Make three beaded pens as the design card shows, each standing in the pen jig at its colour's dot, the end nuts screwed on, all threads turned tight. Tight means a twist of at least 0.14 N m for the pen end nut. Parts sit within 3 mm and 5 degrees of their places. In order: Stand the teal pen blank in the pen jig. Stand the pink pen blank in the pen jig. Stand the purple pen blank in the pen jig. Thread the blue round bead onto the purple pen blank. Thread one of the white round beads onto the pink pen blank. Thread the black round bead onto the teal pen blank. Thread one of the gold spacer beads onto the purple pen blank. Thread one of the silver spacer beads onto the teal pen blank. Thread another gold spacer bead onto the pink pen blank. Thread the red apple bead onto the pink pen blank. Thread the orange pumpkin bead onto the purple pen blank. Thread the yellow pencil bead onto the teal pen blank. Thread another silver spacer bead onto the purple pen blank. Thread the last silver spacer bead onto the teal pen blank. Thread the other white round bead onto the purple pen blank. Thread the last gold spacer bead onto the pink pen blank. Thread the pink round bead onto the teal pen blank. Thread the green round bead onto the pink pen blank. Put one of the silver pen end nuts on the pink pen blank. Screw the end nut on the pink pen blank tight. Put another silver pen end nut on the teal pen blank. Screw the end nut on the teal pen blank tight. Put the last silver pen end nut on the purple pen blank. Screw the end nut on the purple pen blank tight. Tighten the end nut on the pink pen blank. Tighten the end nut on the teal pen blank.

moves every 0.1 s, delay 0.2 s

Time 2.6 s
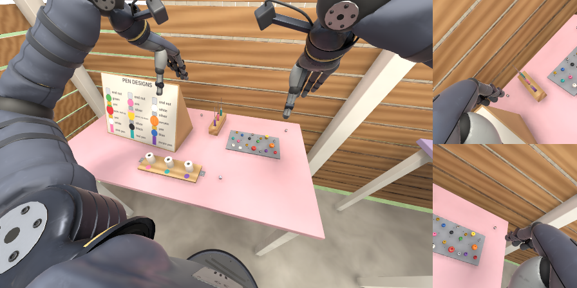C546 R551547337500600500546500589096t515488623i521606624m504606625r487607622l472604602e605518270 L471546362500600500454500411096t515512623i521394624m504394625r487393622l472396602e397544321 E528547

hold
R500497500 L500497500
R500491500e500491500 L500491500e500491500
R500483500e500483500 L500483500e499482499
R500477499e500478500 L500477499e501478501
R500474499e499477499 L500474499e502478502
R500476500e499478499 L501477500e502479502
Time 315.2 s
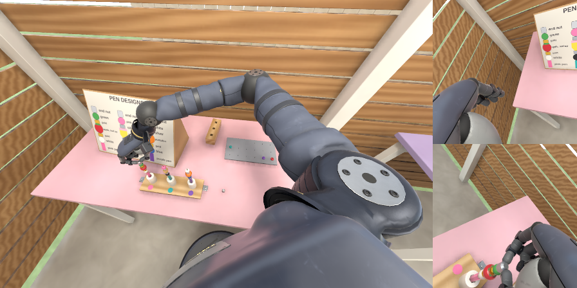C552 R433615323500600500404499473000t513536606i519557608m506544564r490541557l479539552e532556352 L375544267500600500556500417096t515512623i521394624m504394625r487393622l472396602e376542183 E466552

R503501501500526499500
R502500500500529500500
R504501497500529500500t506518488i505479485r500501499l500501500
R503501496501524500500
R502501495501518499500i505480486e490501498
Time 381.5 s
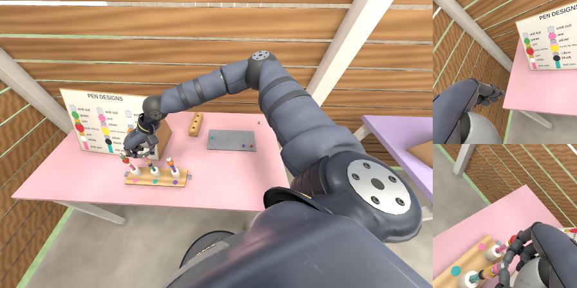C552 R435614330500600500401500486001t517534606i518558608m507544563r490541557l478541552e533541352 L375544267500600500556500417096t515512623i521394624m504394625r487393622l472396602e376543183 E466552

R501500500500534500500
R501500500500540500500
R501500500501548500500e473505494
R501500499501552500500
R500500498501553499500e457505486
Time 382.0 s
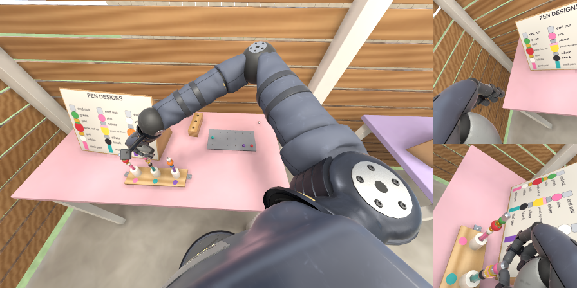C552 R436614330500600499413500550002t517534606i518558608m507545562r490543556l478541551e526541350 L375543267500600500556500417096t515512623i521394624m504394625r487393622l472396602e376542183 E466552

R500500498500552499500
R501500498500550499500e458509481
R501500499500542499500
R501500499500532499500
R501500499500518499500
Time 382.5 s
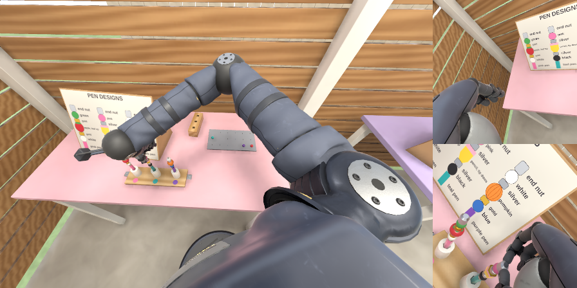C552 R437614330499600500488500599002t517534606i518558608m507545562r490543556l478541551e507545343 L375543267500600500556500417096t515512623i521394624m504394625r487393622l472396602e376542183 E466552

R501500499500507499500
hold
hold
Rt501507497i501493496
R499500500500497500500t501503499i501497499
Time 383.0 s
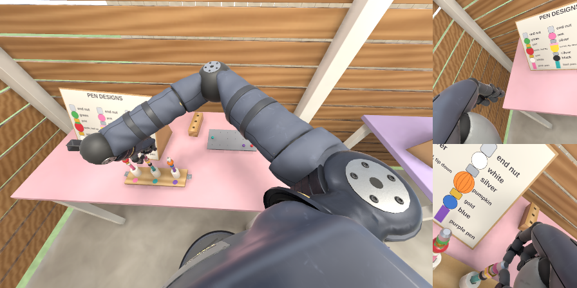C552 R437614329500600500511500599002t517534606i518558608m507545562r490543556l478541551e503546341 L375543267500600500556500417096t515512623i521394624m504394625r487393622l472396602e376542183 E466552

R499500500500488500500t500499500i500501500
R500500500500477500500t500498500i500502500e514492508
R501500501499465500500t500496500i499503500
R501500501499455500500t500496501i499503499e534489516
R500500501500450500500t500497500i500503500
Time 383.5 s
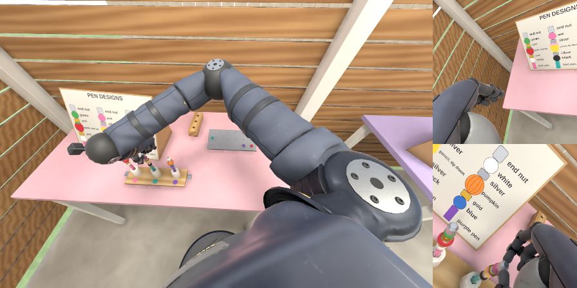C552 R437615329500600500487500599005t517533606i518559608m507545562r490543556l478541551e510544344 L375544267500600500556500417096t515512623i521394624m504394625r487393622l472396602e376543183 E466552

R499500501500448500500t500499500i500503500m500499505r500499502l501498502e541494515
R499500501499447500500t500501499m500499506r500498506l500498505
R499499501499448501500t500501500r500499505e533491508
R499499501499456501500m499500506r500499503e521485503
R499499501499465501500m499500506r500498504l501500502
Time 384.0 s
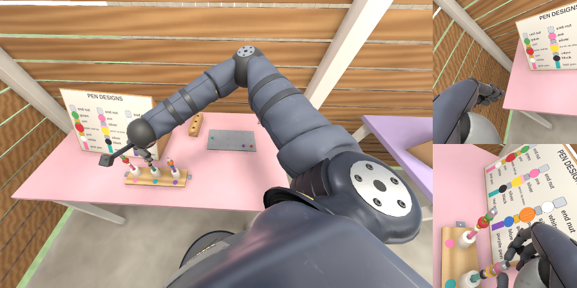C552 R436615330501600500412501548009t517530606i518564608m507544567r490541559l478539554e529540351 L375544267500600500556500417096t515512623i521394624m504394625r487393622l472396602e376543183 E466552

R499500501499469501500
R498499501499470501500m500500502l501500502
R498499501500470500500m500500501r500500502l500500502
R498500500500471500500m500500501e503532504
R499500499500470501500r500501501l500500502e503548504 Le500500501
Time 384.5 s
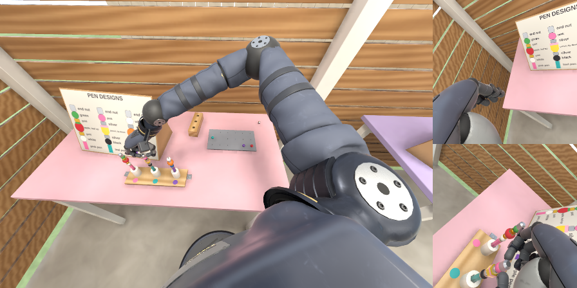C552 R435614330501600500401501486009t517530606i518564608m506544573r490539564l479539557e532539351 L375543267500600500556500417096t515512623i521394624m504394625r487393622l472396602e376542183 E466552

R500500499500464501500r500501501e494555499
R499500500500457500500
R499501499500452500500
R498500498500449500500
R498500498500448500500
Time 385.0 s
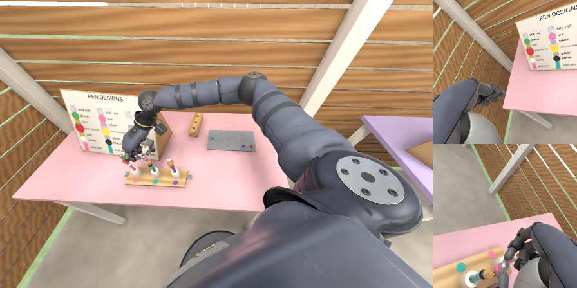C552 R435615330501600500424500434009t518530606i518564608m506544574r490540566l479539559e529559351 L375544267500600500556500417096t515512623i521394624m504394625r487393622l472396602e376543182 E466552

R499500498500447500500
R500500498501447500500e448490474
R500499498501449500500
R500499499502456500500
R500499499502466499500
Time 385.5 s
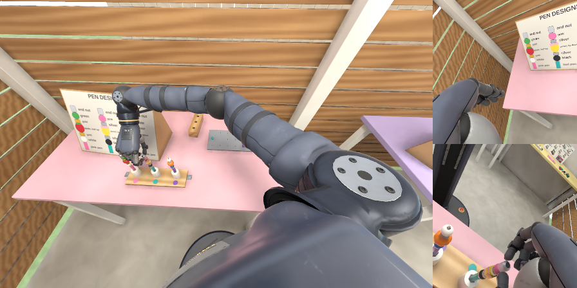C552 R435615328499600499519499402009t518530606i518564608m506544574r490540566l479539559e500560338 L375544267500600500556500417096t515512623i521394624m504394625r487393622l472396602e376543183 E466552

R500499500502479499500
hold
hold
hold
hold
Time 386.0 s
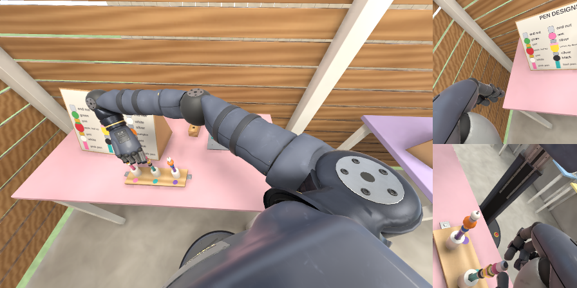C552 R434614328500600499558499419009t518530606i518564608m506544574r490540566l479539559e492559332 L375544267500600500556500417096t515512623i521394624m504394625r487393622l472396602e376542183 E466552

Rt500505500i500495500
R500500500500501500500
R501500501500503500500i500495500e501498502
R501500501500506500500i501495500e503498504
R500500501500513500500t500498499i500498498
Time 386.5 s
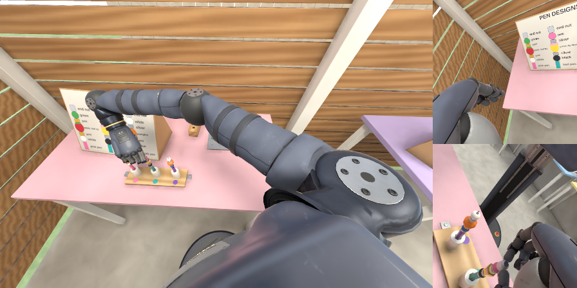C552 R435614328500600500556500417003t517534606i518560608m506544574r490540566l479539559e492559332 L375544267500600500556500417096t515512623i521394624m504394625r487393622l472396602e376542183 E466552

R500501501500523500500t501501498i501496497m500500498r500500498l500500498
R501501502500535500500t501505496i501495496m500500497r500500497l501500497e531503523
R501500502500545501500m500500497
R501499502500550501500t501505498i501495498m500500497r500500497l501501497
R502499502500552501500t501506498m500500497r500500497e552502526
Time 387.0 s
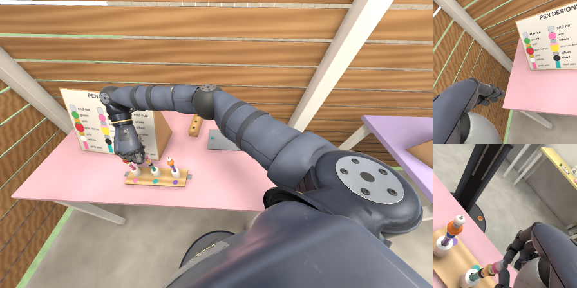C552 R434614329501600501509501400001t518535605i519557606m506544571r490540564l479539557e505559341 L375544267500600500556500417096t515512623i521394624m504394625r487393622l472396602e376542183 E466552

R502499502499552501500t501506497i501494497m500500497l500500498
R502500502499552501500t501508497i501492497m500500497r500500497l500500498e547490518
R501500501500548501500m500500497l500500498 Le500500500
R502499501500544501500m500500497r500501497l500501498
R502500500500540501500t501509496i501491496m500500497l500501498
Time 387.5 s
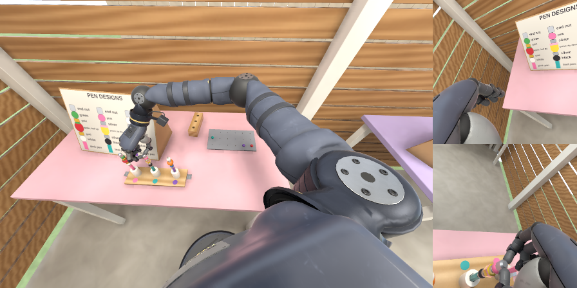C552 R435614330501600500431501428001t518535605i519557607m506544567r490540560l479540554e525558350 L375543267500600500556500417096t515512623i521394624m504394625r487393622l472396602e376542183 E466552

R502500500500535501500i502491496m500500497r500501498e511473502
R501500500500531500500e501469499
R501501500500531500500
R502501499500532500500t502510495m500501499r499501499l500501499e494482497
R502501499500532500500
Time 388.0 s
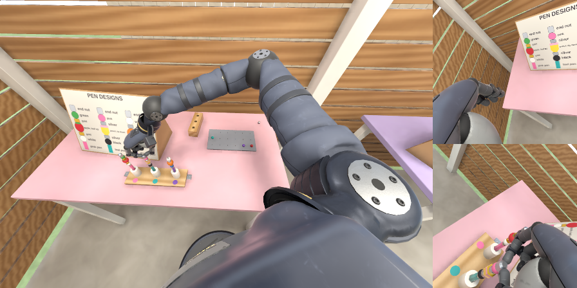C552 R435614330500600500401500486001t517535606i519557608m506544563r490541557l478541552e534544352 L375544267500600500556500417096t515512623i521394624m504394625r487393622l472396602e376542183 E466552

R501501500500533499500
R501501500500540499500r500501499
R501501499500548500500e473505494
R501501499500552500500
R500501499501553499500e457505486
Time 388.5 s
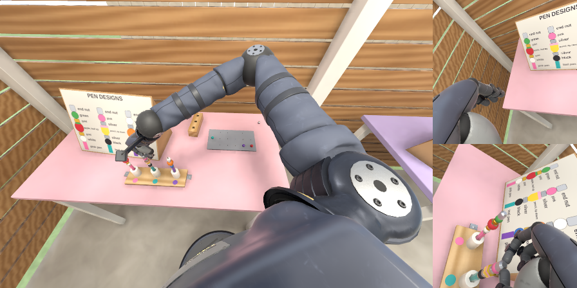C552 R436614330500600499418500558001t517535606i520557608m506545562r490542556l478542551e526542350 L375544267500600500556500417096t515512623i521394624m504394625r487393622l472396602e376542183 E466552

R500501498501552499500
R501500498500550499500
R501500498500542499500e466509483
R500500498500532498500
R500500498500518498500
